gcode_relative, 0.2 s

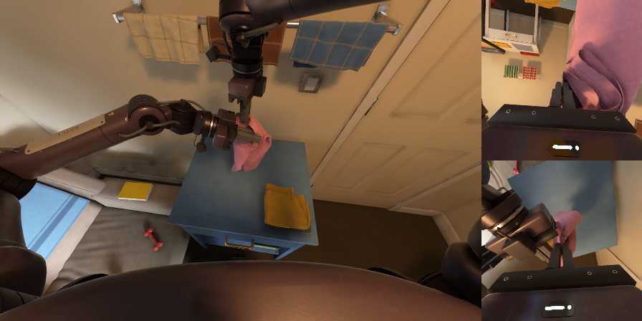R 508 -20 412, 0 0 -100, 92 -39 0, 4. L 463 -52 373, 0 -94 -34, 100 0 0, 2. Base. Camera 131 0 704, 60 -1 -80, -2 -100 0

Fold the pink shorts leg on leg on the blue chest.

T1 G91 G1 X0.0 Y0.0 Z0.0 A0.0 B0.0 C0.0 S0.0
T2 G91 G1 X0.0 Y0.0 Z0.0 A0.0 B0.0 C0.0 S4.4
